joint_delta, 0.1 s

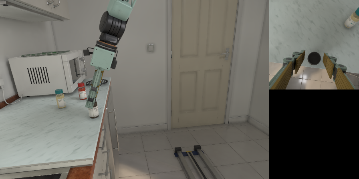R joints 33 44 101 37 20 -67, 816 -432 87, 37 0 -93, 0 -100 0, 65. Torso joints 222. Camera 664 292 346, -6 -95 -30, -99 8 -6

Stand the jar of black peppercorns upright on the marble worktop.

R501513503529487469500
